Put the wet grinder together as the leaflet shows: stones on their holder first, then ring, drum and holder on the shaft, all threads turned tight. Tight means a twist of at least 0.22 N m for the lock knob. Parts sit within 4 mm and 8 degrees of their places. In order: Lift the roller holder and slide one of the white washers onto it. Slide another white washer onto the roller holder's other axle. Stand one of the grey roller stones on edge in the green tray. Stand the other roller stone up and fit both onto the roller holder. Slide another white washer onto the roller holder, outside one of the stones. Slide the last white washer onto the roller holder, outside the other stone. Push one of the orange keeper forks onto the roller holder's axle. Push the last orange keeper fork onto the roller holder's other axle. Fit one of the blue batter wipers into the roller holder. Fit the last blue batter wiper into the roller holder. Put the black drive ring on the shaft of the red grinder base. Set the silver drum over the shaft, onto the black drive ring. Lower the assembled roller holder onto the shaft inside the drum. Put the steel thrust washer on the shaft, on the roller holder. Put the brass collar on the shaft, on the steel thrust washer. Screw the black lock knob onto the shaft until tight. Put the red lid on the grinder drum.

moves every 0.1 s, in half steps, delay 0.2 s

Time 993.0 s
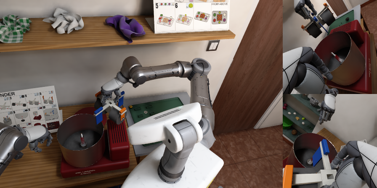C542 R470680426497600496410496457020t515526633i517574635m507549567r489546560e578643458 L410694372493600506437500422010t515468634i516430636m507454580r489457571e390664266

R431480447500454502500t505542482e387512498 Le500502508
R434484450498454501500t505542482e385510489
R440488454498454501500t505542482e391510482
R446492459500456502500t505542482e398512480
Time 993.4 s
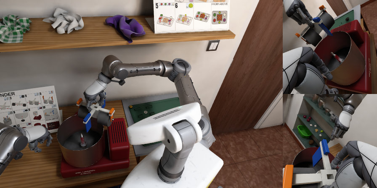C542 R456679416499600495427495432020t515526633i517574635m507549567r489546560e554646458 L410694372493600506437500422010t515468634i516430636m507454580r489457571e390664266

R456494464500458502500t505542482e407510476
R466496471500462502500t505542482e422512476
R476498480500468502500t505542482e436512477 Le499496504
R485494486500476500500t505542482e455504482
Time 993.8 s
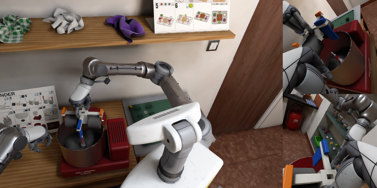C542 R443680408500600493456494410020t515526633i517574635m507549567r489546560e535649453 L410694371493600506437500422010t515468634i516430636m507454580r489457571e390664266

R494494490500486500500t505542482e467504485
R501492496500492500500t505542482e480504491
Rt505542482e489498495
R504488499t505542482
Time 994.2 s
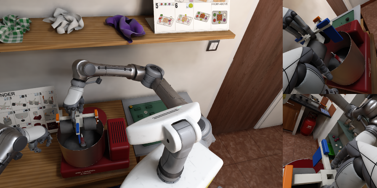C542 R441682406501600493467494406020t515526633i517574635m507549567r489546560e529650450 L410694371493600506437500422010t515468634i516430636m507454580r489457571e390662265

Rt505542482
Rt505542482
Rt505542482
Rt505542482
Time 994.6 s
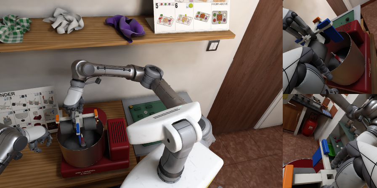C542 R440682406501600493468494405020t515526633i517574635m507549567r489546560e529650450 L410694371493600506437500422010t515468634i516430636m507454580r489457571e390663265

R508488500t505542482 L509496498
R510490501t505542482
Rt505542482 L506496500
Rt505542482
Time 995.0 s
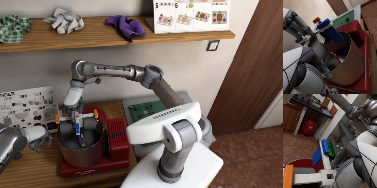C542 R441682406501600493468494405020t515526633i517574635m507549567r489546560e529650450 L411694371493600506437500422010t515468634i516430636m507454580r489457571e390663265

Rt505542482
Rt505542482
Rt505542482
Rt505542482
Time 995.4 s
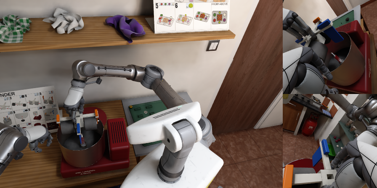C542 R441682406501600493468494405020t515526633i517574635m507549567r489546560e529651450 L411693371493600506437500422010t515468634i516430636m507454580r489457571e390663266

Rt505542482
Rt505542482
Rt505542482
Rt505542482
